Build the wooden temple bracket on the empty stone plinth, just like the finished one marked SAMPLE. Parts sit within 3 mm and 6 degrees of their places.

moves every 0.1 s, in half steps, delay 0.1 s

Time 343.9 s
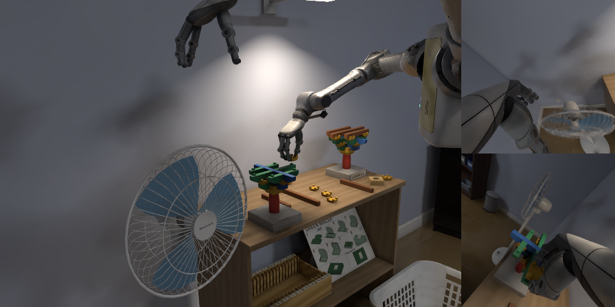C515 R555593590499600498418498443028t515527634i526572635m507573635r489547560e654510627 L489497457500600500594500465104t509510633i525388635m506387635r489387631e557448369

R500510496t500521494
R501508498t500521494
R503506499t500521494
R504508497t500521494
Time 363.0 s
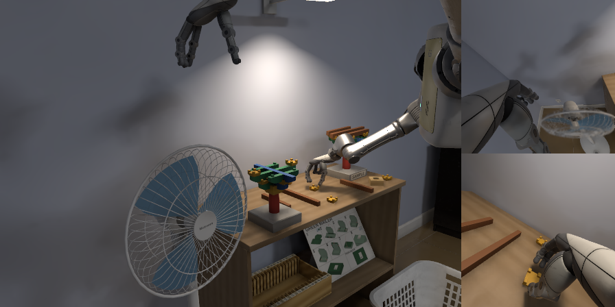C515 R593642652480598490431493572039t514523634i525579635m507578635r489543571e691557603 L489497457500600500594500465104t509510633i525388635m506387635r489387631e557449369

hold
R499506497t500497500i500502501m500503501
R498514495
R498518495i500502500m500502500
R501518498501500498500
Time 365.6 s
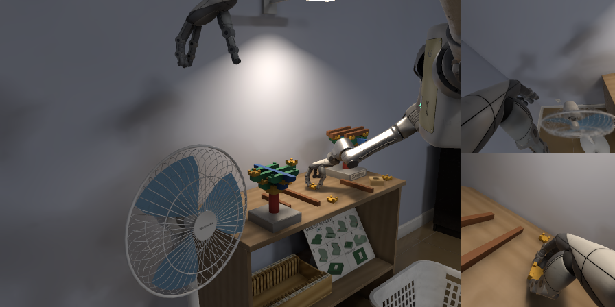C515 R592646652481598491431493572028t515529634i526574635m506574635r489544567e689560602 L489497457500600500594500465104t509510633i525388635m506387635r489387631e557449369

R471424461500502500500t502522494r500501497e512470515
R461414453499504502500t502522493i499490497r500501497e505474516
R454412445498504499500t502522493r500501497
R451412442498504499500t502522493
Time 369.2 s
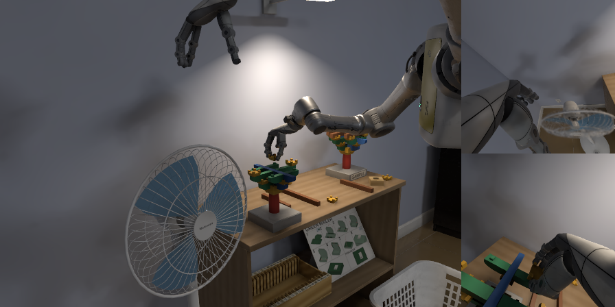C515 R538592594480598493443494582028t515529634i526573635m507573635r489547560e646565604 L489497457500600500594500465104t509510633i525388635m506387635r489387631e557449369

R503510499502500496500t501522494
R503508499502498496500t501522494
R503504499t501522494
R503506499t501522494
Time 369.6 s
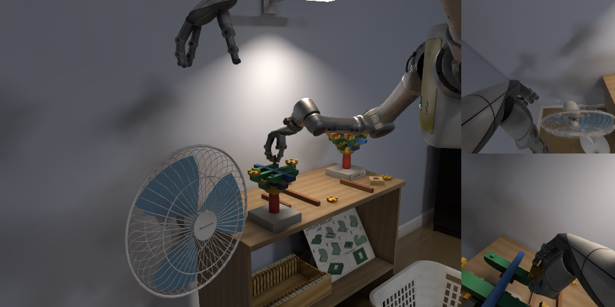C515 R539594594482598494443494582028t515529634i526573635m507573635r489547560e646566604 L489497457500600500594500465104t509510633i525388635m506387635r489387631e557449369

R503508499t501522493
R503508499t501522493
R501504498t501522494
R501504498t501522494
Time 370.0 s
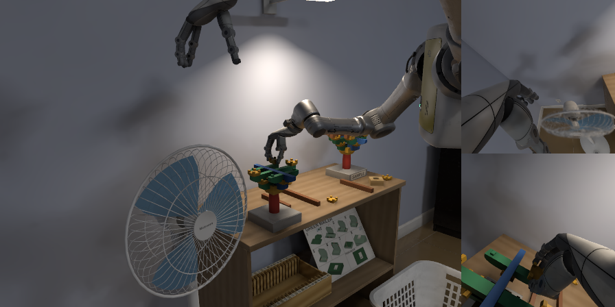C515 R539596594482598494442494581028t515529634i526573635m507573635r489547560e646566604 L489497457500600500594500465104t509510633i525388635m506387635r489387631e557449369

R501504498t501522494
Rt501522493
Rt501522493
Rt501522494
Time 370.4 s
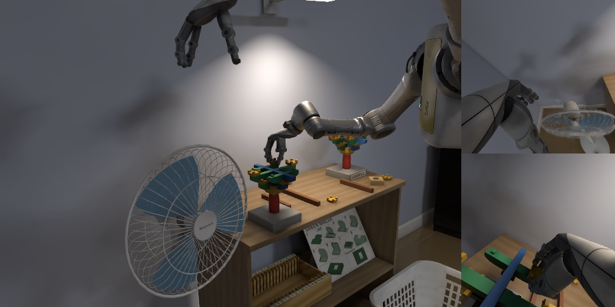C515 R538597594482598494442494581028t515529634i526573635m507573635r489547560e646567603 L489497457500600500594500465104t509510633i525388635m506387635r489387631e557449369

Rt501522494
Rt501517496i499492499m500491497
Rt500506499i500497500m500497499
Rt500500499i500501500m500501500
Rt500500499
Rt500500499m500501500
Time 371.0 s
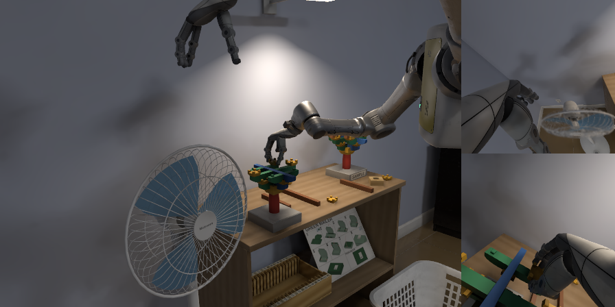C515 R538597594482598494442494581031t515527634i526574635m507574636r489547560e646567603 L489497457500600500594500465104t509510633i525388635m506387635r489387631e557449369

Rt500499500i500501500m500501500
Rt500498501i500503500m500503500
Rt499493501i500507500m500506500r500499503
Rt499494500r500497507
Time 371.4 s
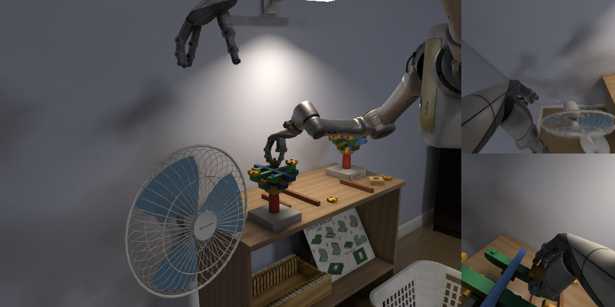C515 R538597594482598494442494581034t514526634i526576635m507576636r489547560e646567603 L489497457500600500594500465104t509510633i525388635m506387635r489387631e557449369

Rr500497507
R502498501i499500500r500498507
Ri500499500
R503496499t500501500i500499500r500500503
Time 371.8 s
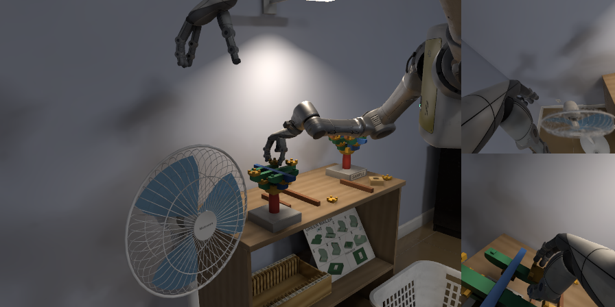C515 R538597594482598494442494581046t514520634i526582635m507581636r489544568e646567603 L489497457500600500594500465104t509510633i525388635m506387635r489387631e557449369

R503486499
R504474502
R508458506
R518452518
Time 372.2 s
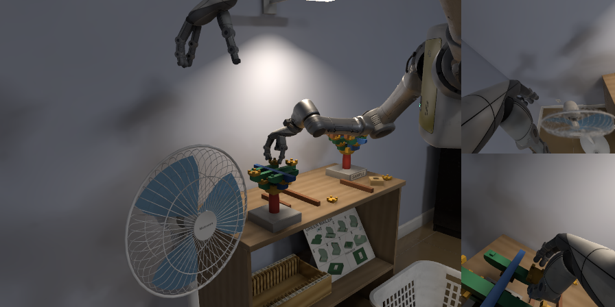C515 R539595594482598494442494581044t514521634i526581635m507581636r489544571e646566604 L489497457500600500594500465104t509510633i525388635m506387635r489387631e557449369

R538466544e537468528
R556492566e572466530
R570524565e588476517
R576550549e592488504
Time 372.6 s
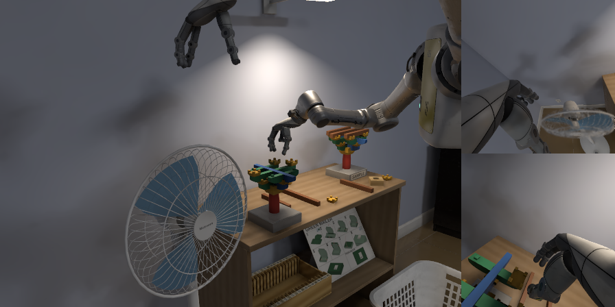C515 R545588603482598494442494581044t514521634i526581635m507581636r489544571e654560609 L488497457500600500594500465104t509510633i525388635m506387635r489387631e557449369

R577568525500498500500
R577574507501494498500
R578574501502492496500
R580572502503492495500
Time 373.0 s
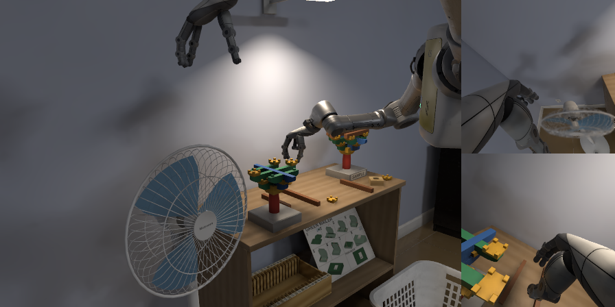C515 R561602610482598493440495580044t514521634i526581635m507582636r489544571e674559608 L489497457500600500594500465104t509510633i525388635m506387635r489387631e557449369

R583572504503494495500
R584570506504494497500e572490478
R585570509504492497500
R582568510502492496500
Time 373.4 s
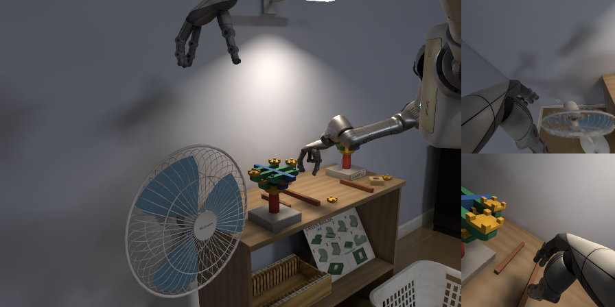C515 R578617611486599495436495577044t514521634i526581635m507582636r489544571e690558603 L489497457500600500594500465104t509510633i525388635m506387635r489387631e557449369

R580568509502494496500
R576568509504494497500
R566562506
R553554506
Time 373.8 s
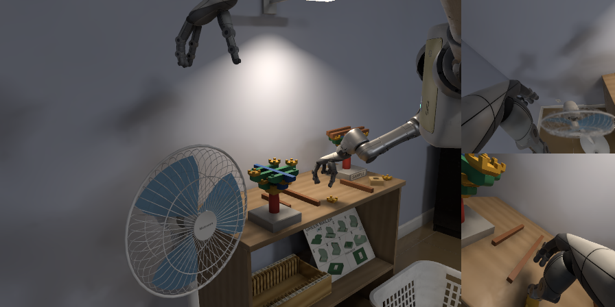C515 R595632613489599496432495573044t514521634i526581635m507582636r489544571e703556597 L489497457500600500594500465104t509510633i525388635m506387635r489387631e557449369

R536544505e515512479
R521532502
R510516498
hold
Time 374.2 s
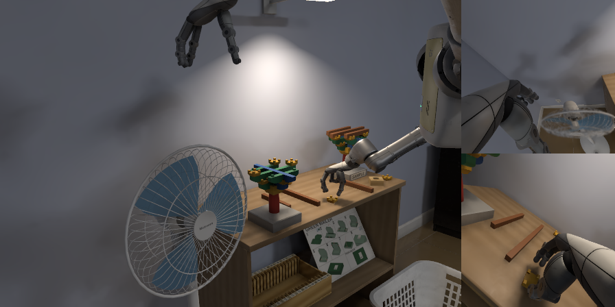C515 R603642615488599496431495573044t514521634i526581635m507582636r489544571e708559592 L489497457500600500594500465104t509510633i525388635m506387635r489387631e557449369

R501498498
hold
hold
R500506500501498498500
R500514500
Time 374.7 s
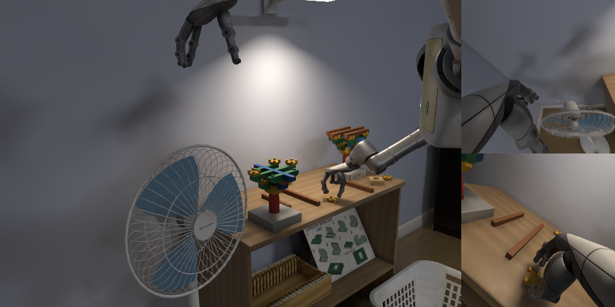C515 R604643615489599496432495573044t514521634i526581635m507582636r489544571e708559591 L489497457500600500594500465104t509510633i525388635m506387635r489387631e557449369

R500518500
R500518500
R501518498
R501516498
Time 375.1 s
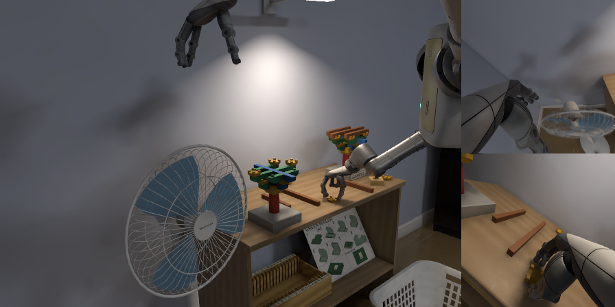C515 R604647615490599496431495572044t514521634i526581635m507582636r489544571e707561590 L489497457500600500594500465104t509510633i525388635m506387635r489387631e557449369

R503514499
R503510499
hold
hold
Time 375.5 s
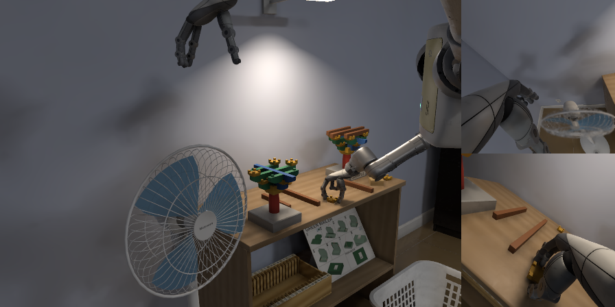C515 R604650615489599496431495572044t514521634i526581635m507582636r489544571e706564589 L489497457500600500594500465104t509510633i525388635m506387635r489387631e557449369

Rt500501500i500499500m500497499
Rt501505500i500496500m500494499
Ri500496500
Ri500496500m500495500
Rt501504500i500496500m500496500
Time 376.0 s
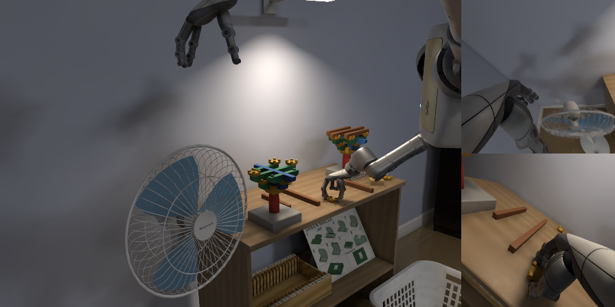C515 R604650615490599496431495572036t514525634i526577635m507576635r489544571e706564589 L489497457500600500594500465104t509510633i525388635m506387635r489387631e557449369

Ri500496500m500496500
Rt500501500i500496500m500499500
Rt500499500i500499500m500501500
Rt501508498i499498499m499497499r500500499
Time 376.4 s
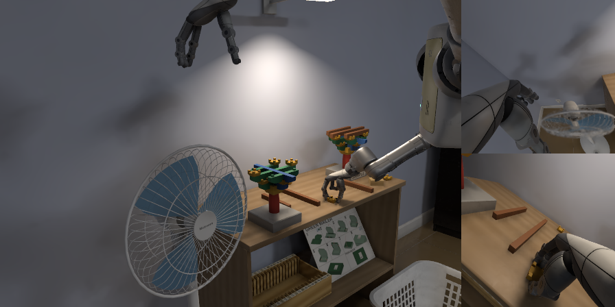C515 R604650615489599496431495572032t514525634i526574635m507574635r489544571e706564588 L489497457500600500594500465104t509510633i525388635m506387635r489387631e557449369

Rt502517496i499494499m499492498r500500497
R501496498t502523494i499491498m499489497
R501484498t502521495i499490498r500500497
R496468498t501521494i499489497m500489496r500500497
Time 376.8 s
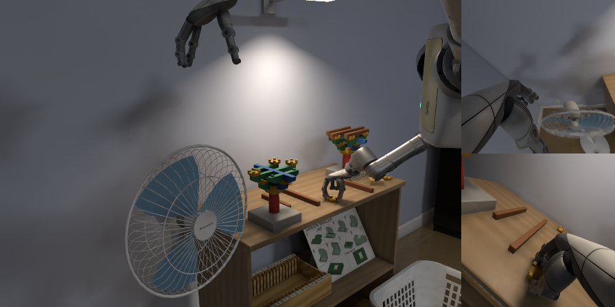C515 R604649615489599496431495572029t515528634i526574635m507573635r489544568e706564588 L489497457500600500594500465104t509510633i525388635m506387635r489387631e557449369

R482448495t501520494r500500497
R466432492502502501500t501520494r500500497e484474537
R447422489t501520494r500501497
R437416488500504500500t501520494r500501497
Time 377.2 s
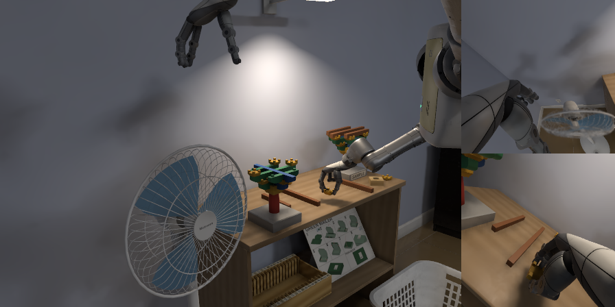C515 R599638614489599497432494573028t515528634i526573635m507573635r489544564e705560593 L489497457500600500594500465104t509510633i525388635m506387635r489387631e557449369

R428414488t501520494r500501497
R426418487500504500500t501520494r500501498
R426420487500504500500t501520494e432496537
R425420485500504500500t501520494r500502499e424496536
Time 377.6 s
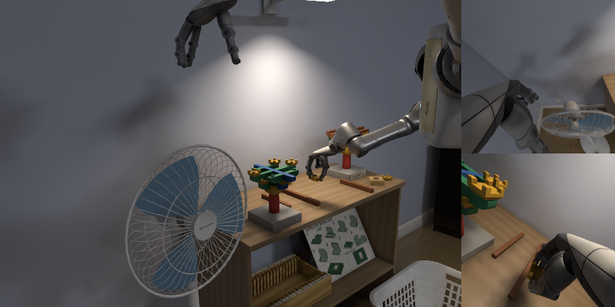C515 R583621612489599497434494575028t515528634i526573635m507573635r489545561e695557601 L489497457500600500594500465104t509510633i525388635m506387635r489387631e557449369

R424418486500504500500t501520494
R423420488500504500500t501520494
R420422489500504500500t501520494
R420424486500504500500t501520494
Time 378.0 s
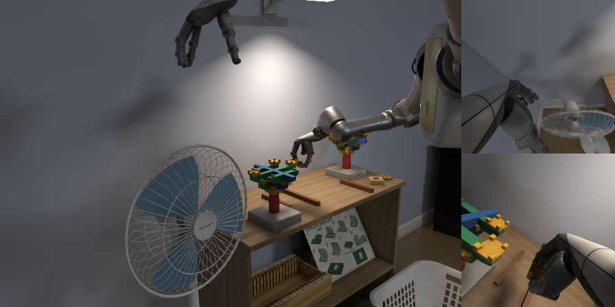C515 R567604609489599498436494577028t515528634i526573635m507573635r489547560e679557608 L489497457500600500594500465104t509510633i525388635m506387635r489387631e557449369

R419428484t501520495
R417432478500504500500t501520495e394498511
R418442463t501520495
R420456446500504500500t501521494
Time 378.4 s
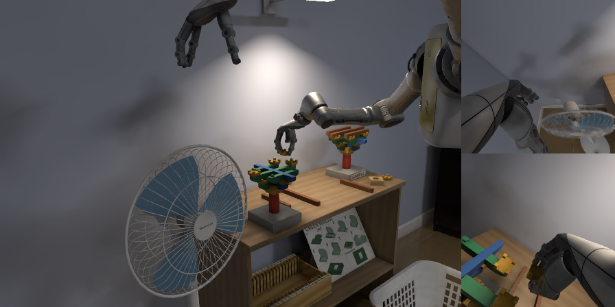C515 R549590605489599498438495579029t515528634i526573635m507573635r489547560e658558611 L489497457500600500594500465104t509510633i525388635m506387635r489387631e557449369

R424478428500504500500t501521494
R429494419502504501500t501521494
R428508421t501521494e402524455
R426514429499502502500t501521494e409516454
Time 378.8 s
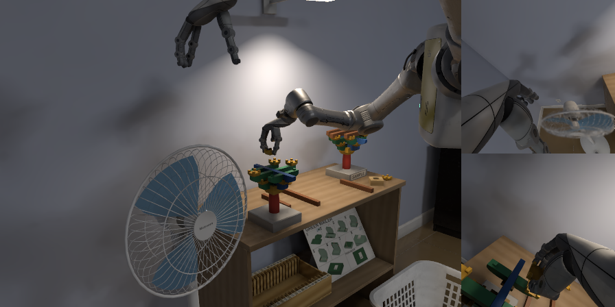C515 R532586590489599499441495580028t515528634i526573635m507573635r489547560e635562605 L489497457500600500594500465104t509510633i525388635m506387635r489387631e557449369

R432518443499504502500t501521494e421512456
R443520458t501521494
R461522471t501521494
R478518482t501521494
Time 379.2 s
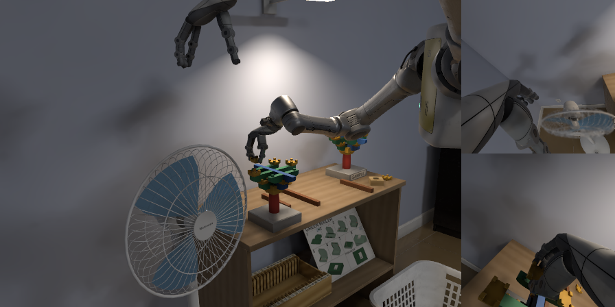C515 R518591579489599499442495581028t515528634i526573635m507573635r489547560e619565596 L488497457500600500594500465104t509510633i525388635m506387635r489387631e557449369

R492510494t501521494
Rt501521494
Rt501521494
Rt501521494
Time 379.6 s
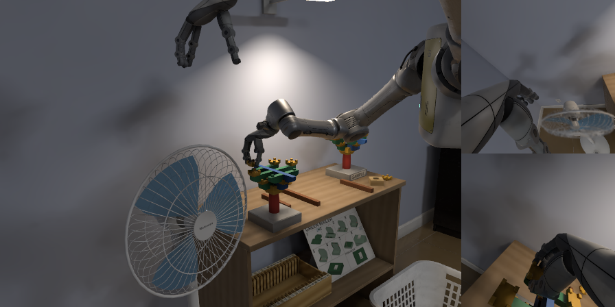C515 R516593578489599499442494581028t515528634i526573635m507573635r489547560e616566593 L489497457500600500594500465104t509510633i525388635m506387635r489387631e557449369

Rt500521494
Rt500521494
R503498499t500521494
Rt500521494
R503500499t500521494
R503506504501500498500t500521494
R502510505499498497500t500521494
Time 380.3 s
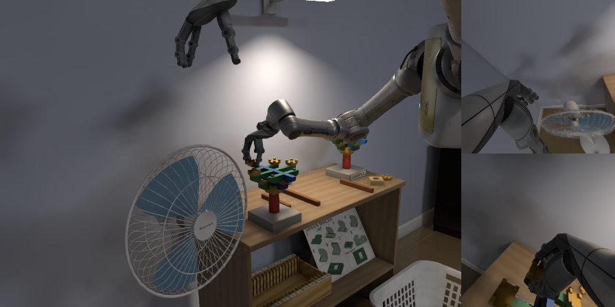C515 R516593578489599499442494581028t515528634i526573635m507573635r489547560e616566593 L489497457500600500594500465104t509510633i525388635m506387635r489387631e557449369

R502508505t500521494m499489496
R504504502t500521494
R504504500t500521494
R503506499t500521494
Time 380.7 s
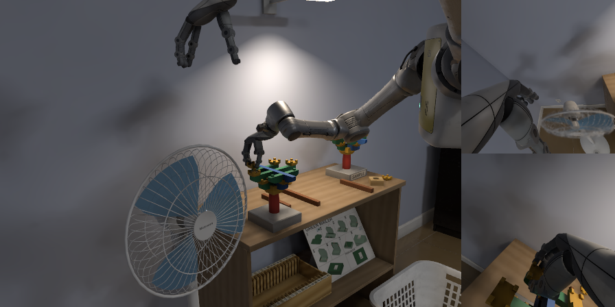C515 R516595578490599498441495581028t515528634i526573635m507573635r489547560e616566593 L489497457500600500594500465104t509510633i525388635m506387635r489387631e557449369

R503508499t500521494
R503506499t500521494
R502504501t500521494
R502504501t500521494
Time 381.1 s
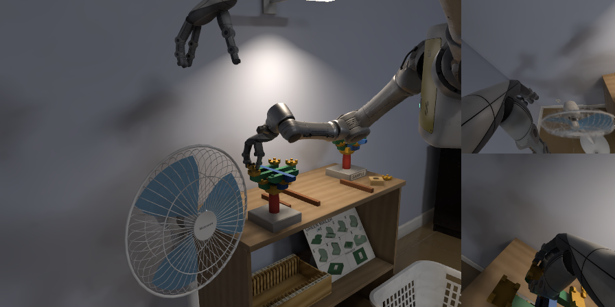C515 R516597578490599498441496581028t515528634i526573635m507573635r489547560e617567593 L489497457500600500594500465104t509510633i525388635m506387635r489387631e557449369

Rt500521494
Rt500521494
Rt500521494
Rt500521494
Rt500516496i499493498m500492497
Rt500505499i500497499m500497499
Rt500499500i500501500m500501500
hold
Ri500501500m500501500
Rt500499500i500501500m500501500
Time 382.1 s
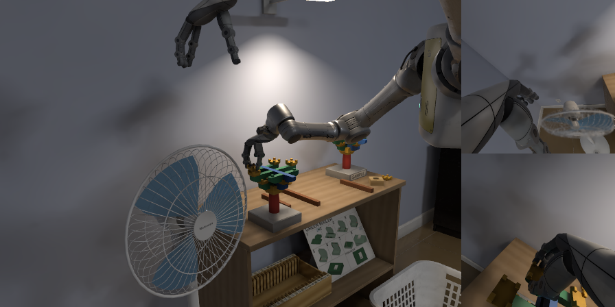C515 R516597578490599498441495581032t514526634i526575635m507574635r489547560e617567593 L489497457500600500594500465104t509510633i525388635m506387635r489387631e557449369

Rt500497500i500503500m500503500
Rt499493500i500506500m500507500r500499503
Rt499495500m500506500r500497507
Rr500497507
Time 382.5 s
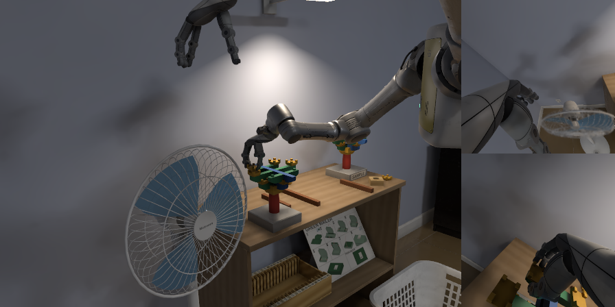C515 R516597578490599498441495581041t514522634i526579635m507579635r489546562e617567593 L489497457500600500594500465104t509510633i525388635m506387635r489387631e557449369

Rr500498507
hold
Rr500500503
R503488499
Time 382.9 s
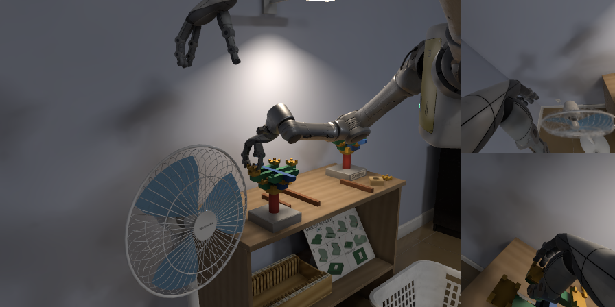C515 R516597578490599498441495581045t514520634i526581635m507581635r489543570e617567593 L489497457500600500594500465104t509510633i525388635m506387635r489387631e557449369

R503476499
R502462501
R502452501e483478512
R501444498
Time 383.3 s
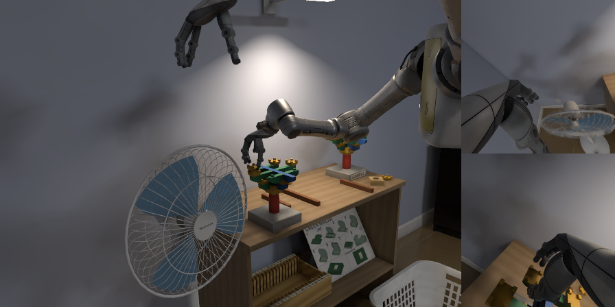C515 R516592578490599498441495581045t514520634i526581635m507581635r489544571e616566593 L489497457500600500594500465104t509510633i525388635m506387635r489387631e557449369

R501440498
R502452501
R504464502
R504482500
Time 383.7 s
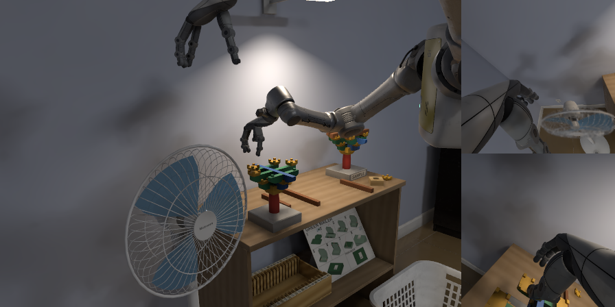C515 R516581578490599498441495581045t514520634i526581635m507581635r489544571e613562595 L489497457500600500594500465104t509510633i525388635m506387635r489387631e557449369

hold
hold
R502498501
Re497492505
Re497470523
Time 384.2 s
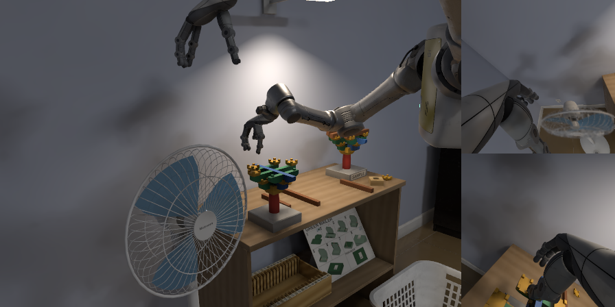C515 R516580578490599498441495581045t514520634i526581635m507581635r489544571e612561596 L489497457500600500594500465104t509510633i525388635m506387635r489387631e557449369

Re495444540
Re495430546
Re492426543
Re494444530
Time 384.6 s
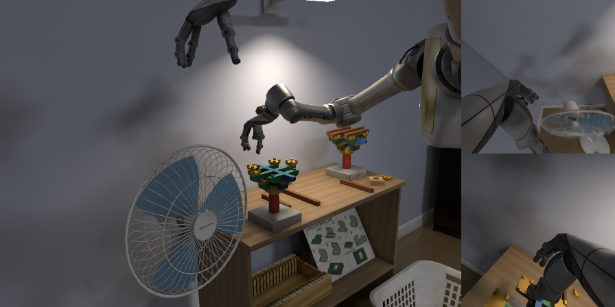C515 R516580578490599499441495581045t514520634i526581635m507581635r489544571e612551603 L489497457500600500594500465104t509510633i525388635m506387635r489387631e557449369

hold
hold
hold
R504498515
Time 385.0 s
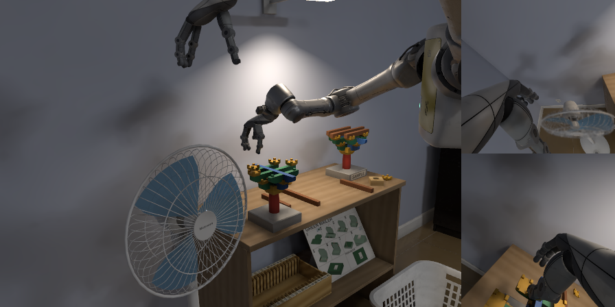C515 R516580578490599498441495581045t514520634i526581635m507581635r489544571e611544607 L489497457500600500594500465104t509510633i525388635m506387635r489387631e557449369

R507498535
R515502559
R525510575e547484531
R541514588
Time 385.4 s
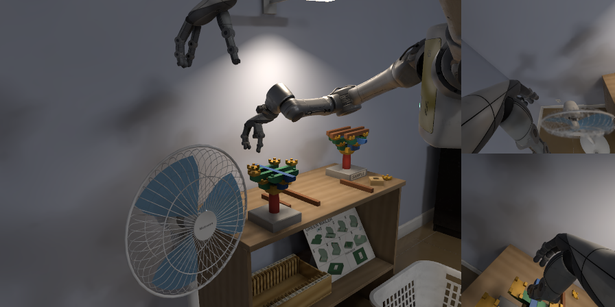C515 R517580585490599498441496581045t514520634i526581635m507581635r489544571e615543609 L488497457500600500594500465104t509510633i525388635m506387635r489387631e557449369

R557518591
R569520586501502498500
R574526580501504498500e580480527
R571534576501504498500e576480523
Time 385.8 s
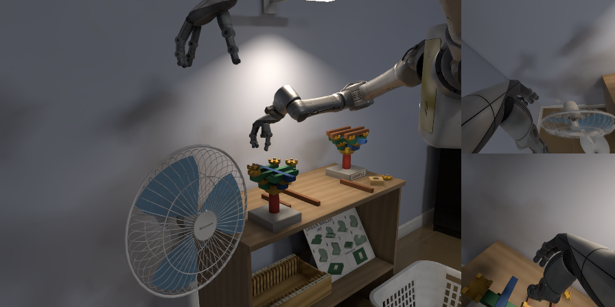C515 R528584604490600498442496581045t514520634i526581635m507581635r489544571e631540617 L489497457500600500594500465104t509510633i525388635m506387635r489387631e557449369

R566542578502504496500
R558550581502506496500
R549554581
R545560581501504498500
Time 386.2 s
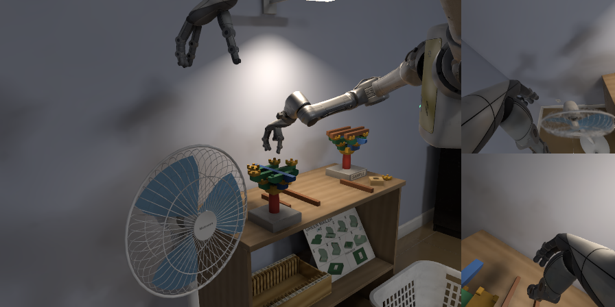C515 R541593621493600499444497583045t514520634i526581635m507581635r489544571e647536621 L489497457500600500594500465104t509510633i525388635m506387635r489387631e557449369

R542562582502504496500e525504499
R538562580502506496500e514506498
R536562581502506496500
R533564581502504496500
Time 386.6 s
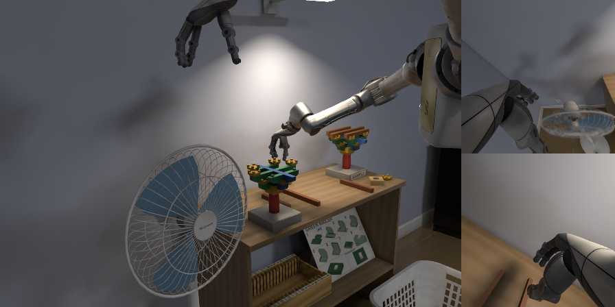C515 R550607639495600500447498585045t514520634i526581635m507581635r489544571e654537621 L489497457500600500594500465104t509510633i525388635m506387635r489387631e557449369

R531566581502504496500
R529566580
R529568580503504499500
R528568577504504497500e474532485
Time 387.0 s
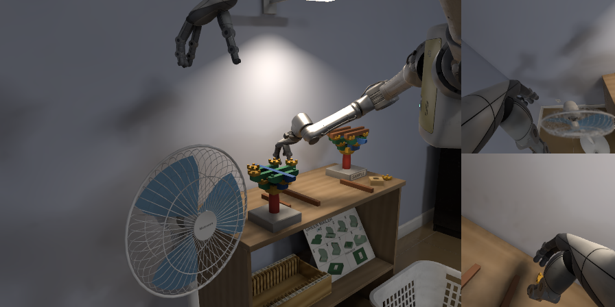C515 R557621656498600500449499586045t514520634i526581635m507581635r489544571e655541619 L489497457500600500594500465104t509510633i525388635m506387635r489387631e557449369

R528568573504504497500e466532483
R522560563
R517552551
R512540533
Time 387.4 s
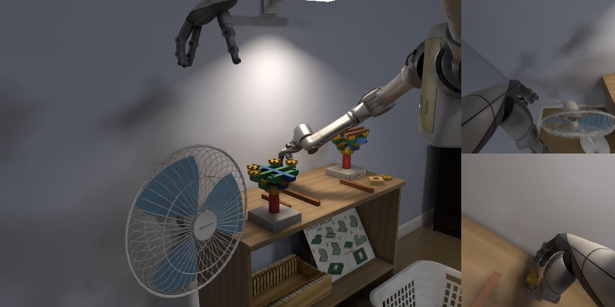C515 R562636672500600501451499587045t514520634i526581635m507581635r489544571e649547616 L489497457500600500594500465104t509510633i525388635m506387635r489387631e557448369

R507530517
R502516505
hold
hold
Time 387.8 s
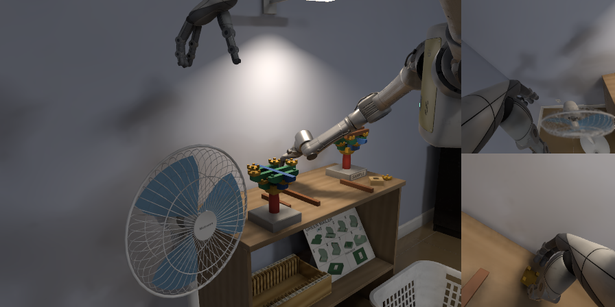C515 R564643678499600501451499587045t514520634i526581635m507581635r489544571e645552613 L489497457500600500594500465104t509510633i525388635m506387635r489387631e557448369

hold
hold
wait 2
R500496496
hold
